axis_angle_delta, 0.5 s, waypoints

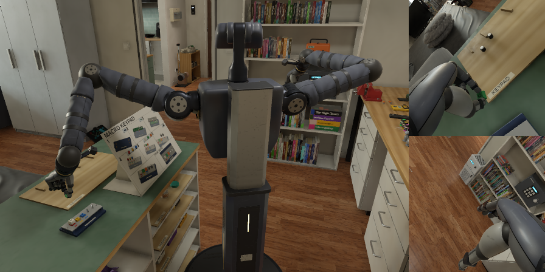R 461 -402 289, 0 0 -100, 100 0 0, 96, tips 15 -12 123, 21 106 124, 4 106 125, -13 107 122, -28 104 102. L -8 665 76, 0 0 -100, -67 -75 0, 2, tips 15 -34 124, 16 -59 125, 7 -44 67, -10 -40 59, -21 -40 54. Base. Camera -983 264 714, 90 -12 -41, -14 -99 -2

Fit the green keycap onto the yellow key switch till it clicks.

right position: -0.1 0.1 0.1
left position: -9.1 -4.6 -0.3; rotation: -0.07 0.04 1.00 11.1; gripper: 0.0; thumb: 0.1 -1.3 -0.4; index: 0.2 1.2 -0.4; middle: 0.0 -0.1 -0.4; ring: 0.0 -0.1 -0.3; little: 0.0 -0.1 -0.3
base: 0.0 0.0 0.0
